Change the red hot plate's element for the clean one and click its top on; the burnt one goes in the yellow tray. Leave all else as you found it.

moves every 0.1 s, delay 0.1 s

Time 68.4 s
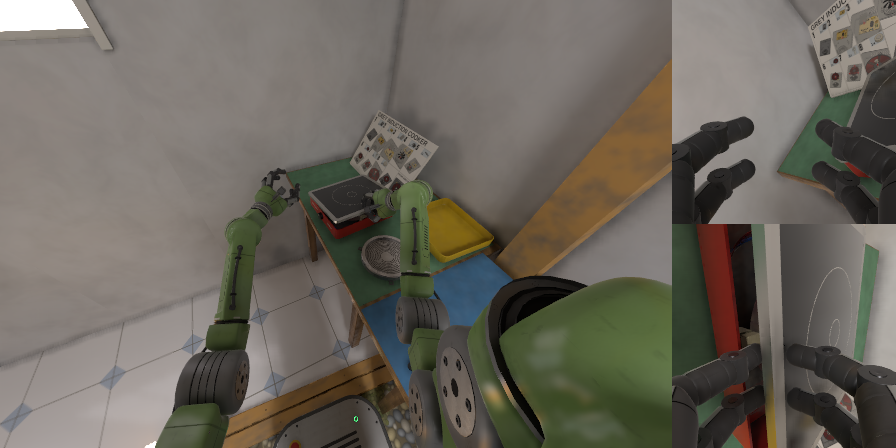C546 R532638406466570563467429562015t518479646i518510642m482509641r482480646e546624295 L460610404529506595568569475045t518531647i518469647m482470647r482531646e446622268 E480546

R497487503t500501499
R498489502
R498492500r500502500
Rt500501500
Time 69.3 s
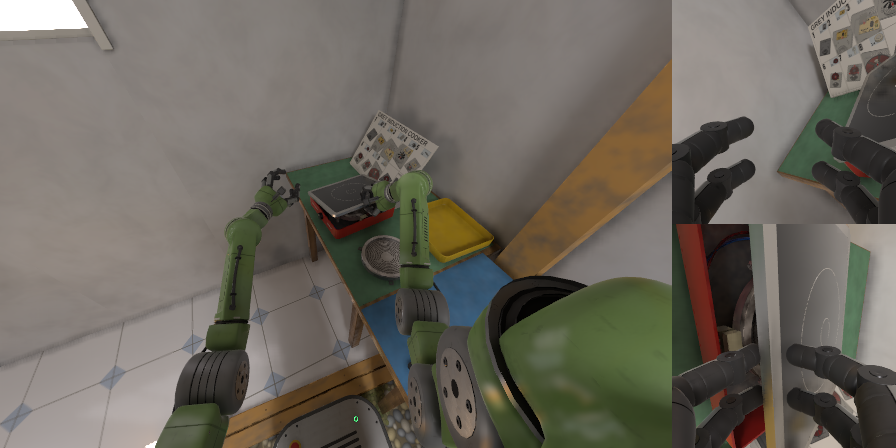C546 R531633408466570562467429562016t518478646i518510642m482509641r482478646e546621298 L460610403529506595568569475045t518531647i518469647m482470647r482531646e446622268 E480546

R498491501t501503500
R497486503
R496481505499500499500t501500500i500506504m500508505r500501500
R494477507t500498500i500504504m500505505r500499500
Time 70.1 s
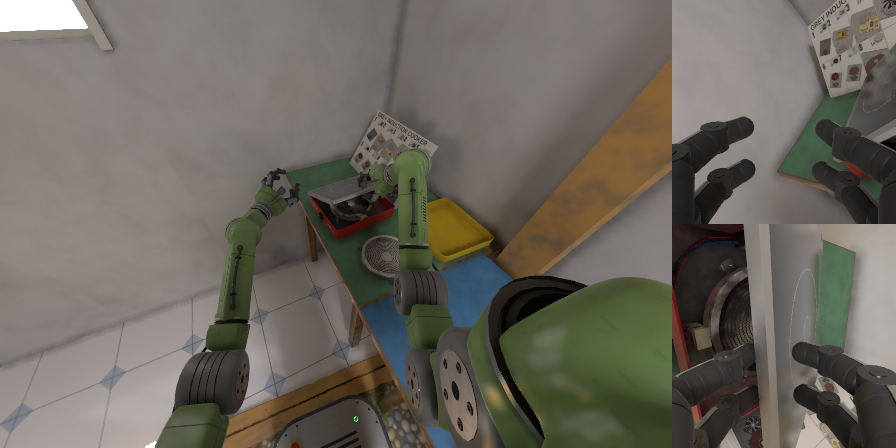C546 R528620413467572561466431563024t519474647i518514646m482515646r482475647e545612307 L460610404529506595568569475045t518531647i518469647m482470647r482531646e446622268 E480546

R488470518494500497500i500495500m500494500e493465532 L500499499e500499501
R488472520492500495500t500501500i500495500m500494500 Le500499501
R487474522490500494500i500495500m500495500
R487476522490500494500i500497500
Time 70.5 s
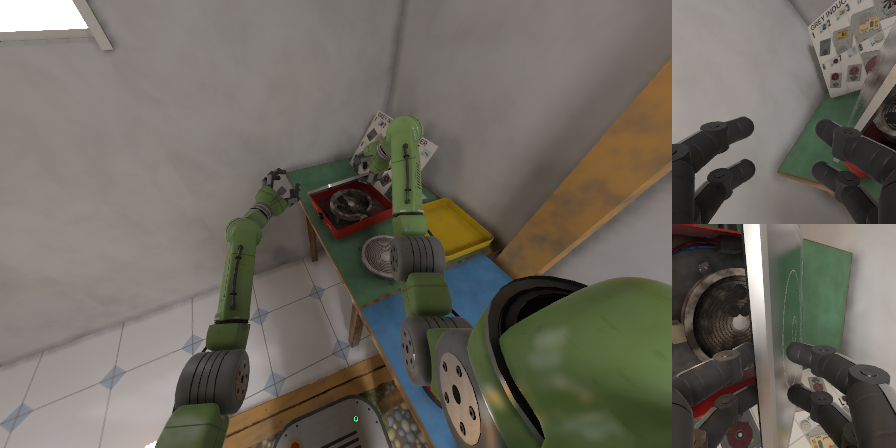C546 R524608421471579554463439570020t519474647i518509647m482509647r482474647e542597320 L460610404529506595568569475045t518531647i518469647m482470647r482531646e446622268 E480546

R487479520490500494500t500508498i500492496m500492496r500511497 L500500499
R489482518492500495500t500510497i500491495m500491495r500513496 L506499504
R490485515493500496500t500508498i500493496r500511497 L514499509
R493489510495501496500t500506499i500494498m500494498r500509498 L521499514
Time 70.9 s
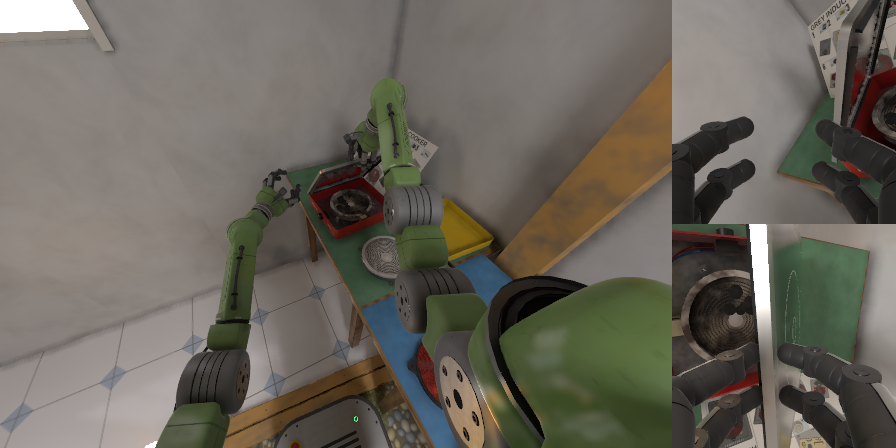C546 R519601430477589540458454578008t519479646i518502644m482502644r482479646e538574332 L461611404529506595568569475045t518531647i518469647m482469647r482531646e447622268 E480546

R496491505498501498500i500493497m500493497r500510497 L525499517
R498494502500500499500t500507498i500492497m500491496r500511497 L527498518
Rt500505498i500494497m500493496r500509497 L527499517500499500500
Rt500502499i500498499m500498499r500503499 L526498514
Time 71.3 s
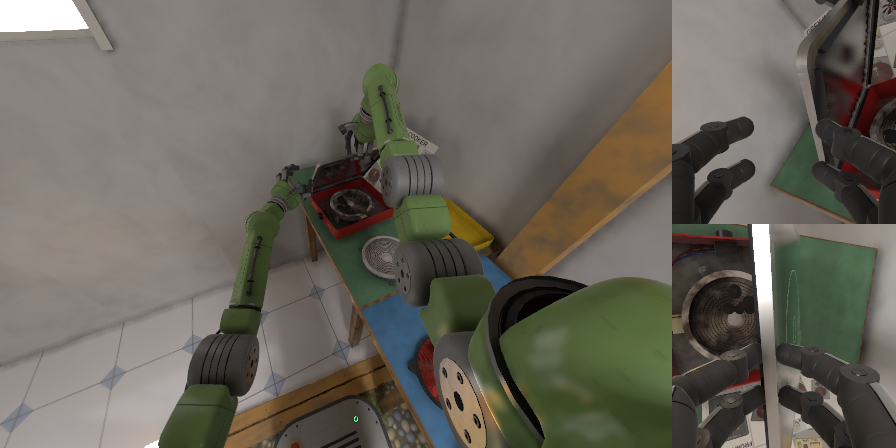C546 R517598433481592535457460581006t519480646i518502644m482502645r482479646e536562336 L472611412530506595568569475045t518531647i518469647m482469647r482531646e451618275 E480546

R499498497t500499500i500501500m500501500r500499500 L524498512
Rt500498500i500502500m500502500r500499500 L524498511
Rt500498500i500502500m500503500r500498500 L522499511
Rt500498500i500503500m500503500r500498500 L515496512
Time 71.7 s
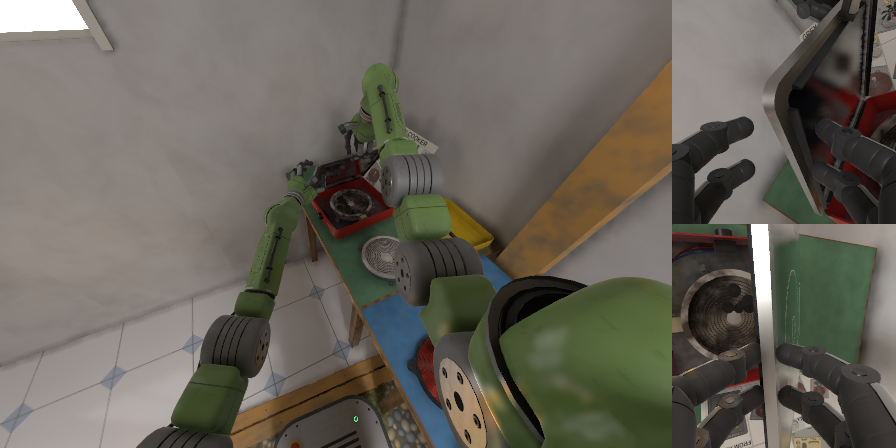C546 R517598433481592536457460581009t519478646i518502644m482503645r482478646e535562336 L483610418529506596569569475045t518531647i518469647m482469647r482531646e456613281 E480546

Rt500498500i500504500m500504500r500497500 L508494512
Rt500498499 L501492509
L497494506
Rr500500499
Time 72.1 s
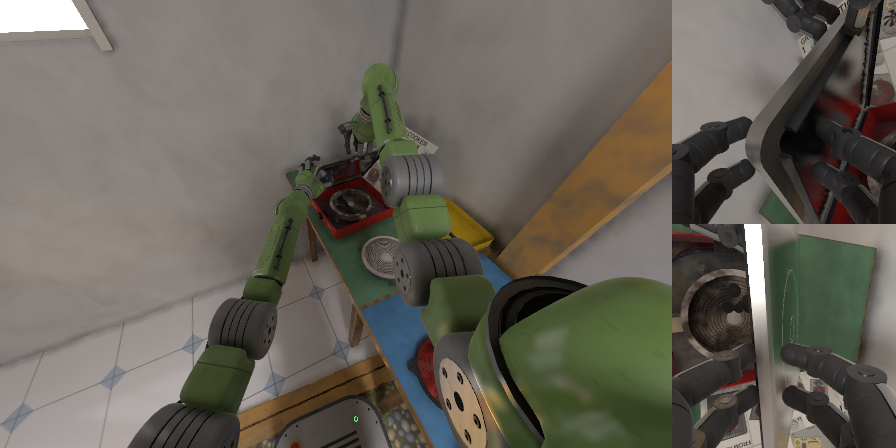C546 R517598433481591536457460581017t519474646i518506644m482506645r482473646e535562336 L487609424529506596568569475045t518531647i518469647m482469647r482531646e458608286 E480546

Rt500501500 L498497499
R500499497r500501499
Rt500501500r500502500
Rt500501500
Lt500499499
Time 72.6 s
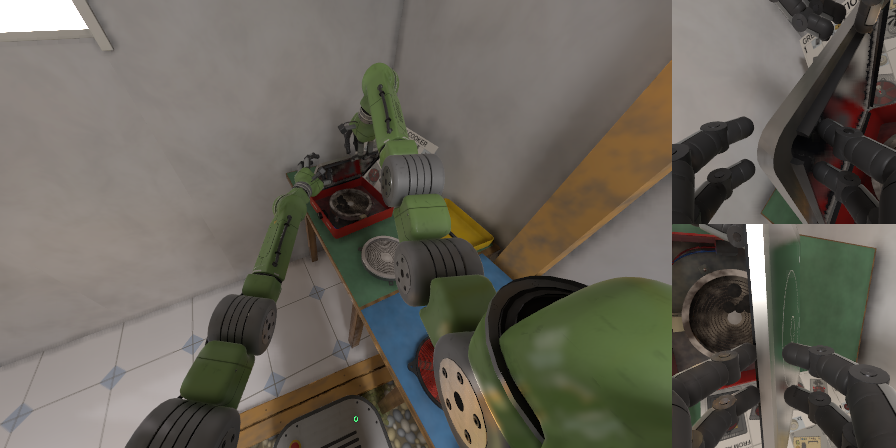C546 R517598433481591536457460581018t519474646i518507644m482507645r482474646e535562336 L486608425529506596568569475046t518532647i518469647m482469647r482531646e458607287 E480546

R499499496
Lt500498499
Rr500502500
Lt500498500
hold
Lt500498500
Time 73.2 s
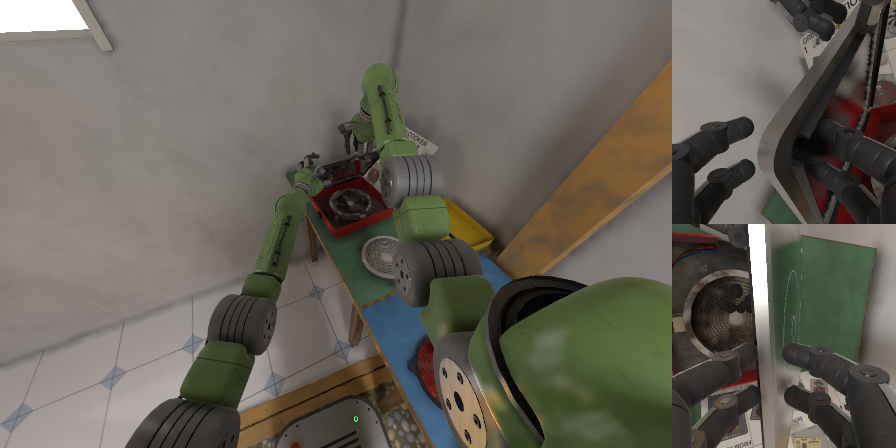C546 R517598433481591536457460581017t519474646i518507644m482507645r482474646e535562336 L486608425529506596568569475046t518531646i518469647m482469647r482531646e458607287 E480546

R501497495
R503493490 L499498499
R507488486500498500500t500501500 L498498501500500499500
R511482482499495499500t500502500i500505501m500504501 L497496503499500499500
R516485482498486498500t500503501i500512502m500512502r500504501e511492500 L496495505498500499500t500498500
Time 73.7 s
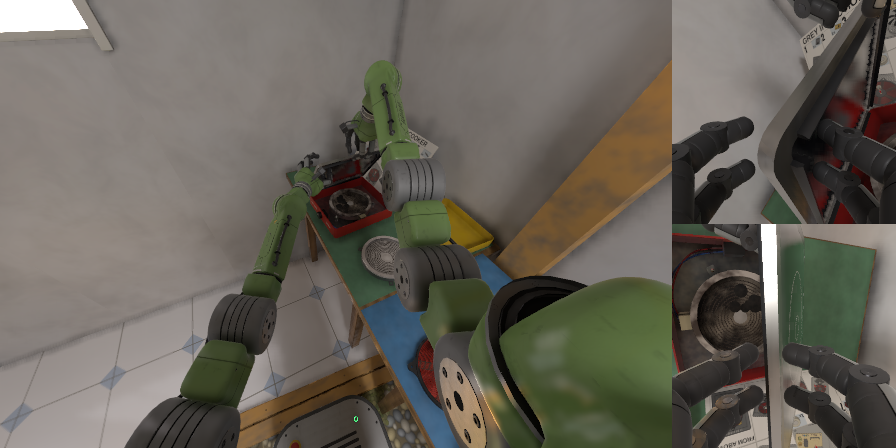C546 R519596430481591536456459580017t519474646i518507644m482507645r482476646e536563334 L486608425529506596569568475046t518531646i518469647m482469647r482531646e458607288 E480546

R522498485496474497500t500503501m500511502e517494508 L495495506497500498500
R525514488495468496500t500504500r500504500e518496512 L494495507496500497500e499490507
R524527488495468496500t500501500i500501500m500501500r500502499e517502510 L494495508495500497500
R518538488497474498500t500504499i500494498m500494498r500506498e512516505 L494495509494500497500
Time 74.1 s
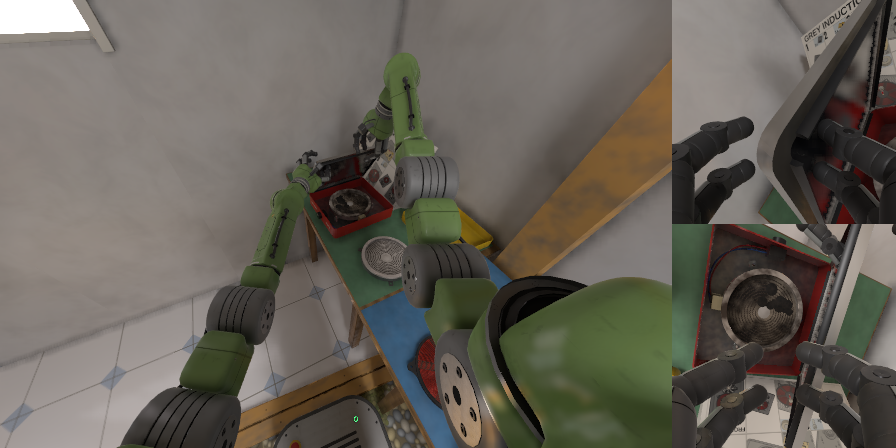C546 R527595424475594524431465563024t519478647i518518646m482518647r482479647e543562336 L485607428529509595570565472046t518531647i518469647m482469647r482531646e457604292 E480546

R510544489499484500500t500501500i500499500m500499500r500501500 L493493509494500497500
R505550490500491501500t500504499i500495499m500496499r500506499 L493494508494500497500
R503549490501493501500t500501500i500504501m500504501r500499501 L494494508494500497500
R503548491501494501500 L494495507494500497500
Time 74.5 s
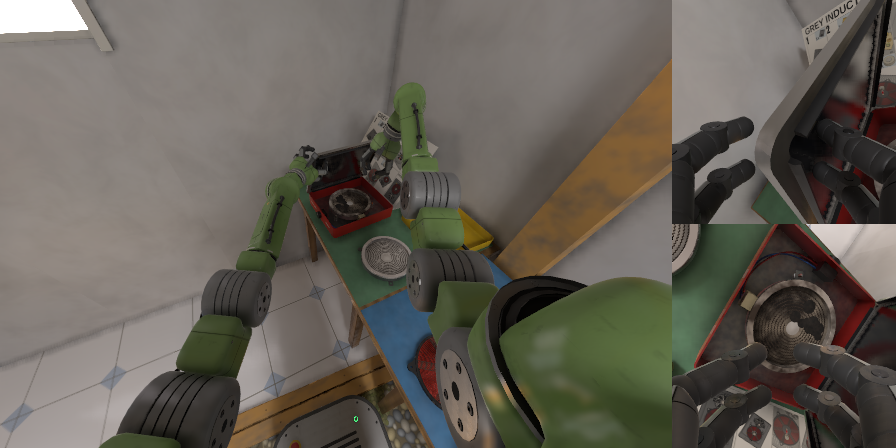C546 R533616420470594514415467542017t519481646i518514646m482515646r482483646e547578335 L482605433530517594573559466045t518531647i518469647m482469647r482531646e456594297 E480546

R504546491501494501500 L495496506495500497500
R503539492501495501500 L496497504496499498500
R502527494500496501500 L497497501
R500513496500498500500m500501500 L498498499499500499500
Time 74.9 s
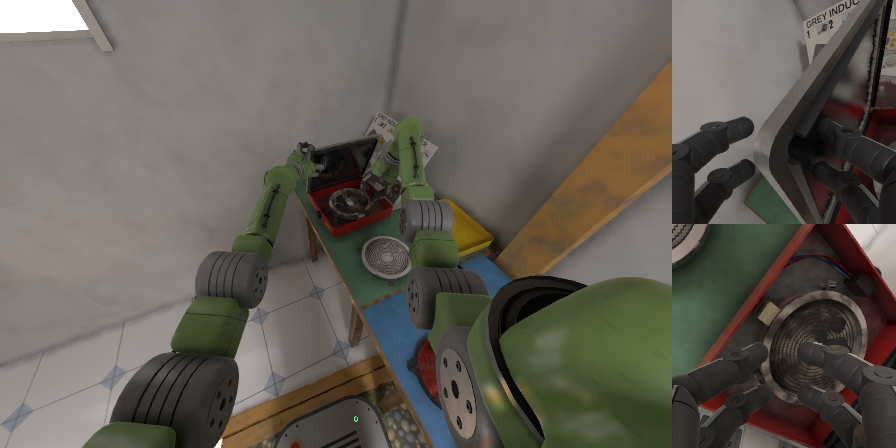C546 R534633417468594513413465535021t519481646i518518646m482518646r482482646e548588333 L481605436531522593575554462045t518531647i518469647m482469647r482531646e455588300 E480546

R499504497 L498498498
hold
hold
hold
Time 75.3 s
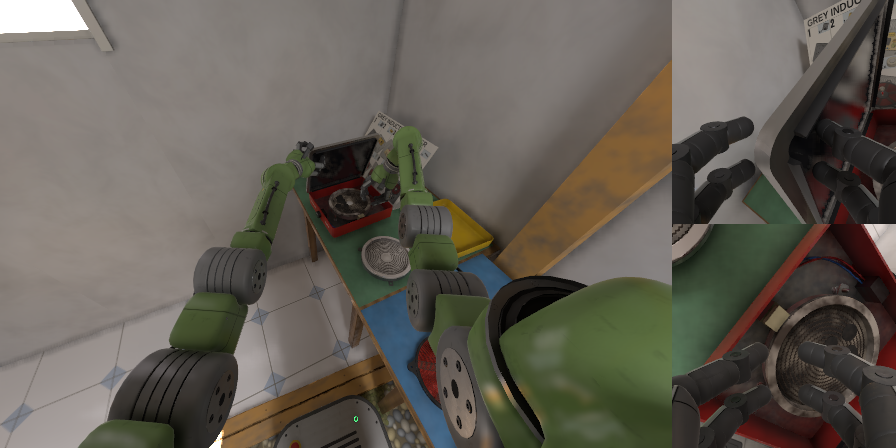C546 R534637417467594512412465533021t519481646i518518646m482519646r482482646e549590332 L480604437531522592576553462045t518531647i518469647m482469647r482531646e455587301 E480546

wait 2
R500498498 L500498496
Lt501499500
hold
R499499498
